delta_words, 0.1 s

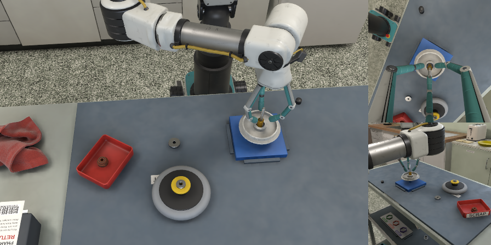R 192 809 607, 0 100 0, 6 0 -100, 35, tips 0 -24 199, 21 12 199, -21 12 200. Camera 928, -1 81 59, 100 2 0

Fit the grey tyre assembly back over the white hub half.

R up 9 near 1 open 6t500494500i505503500m495503500
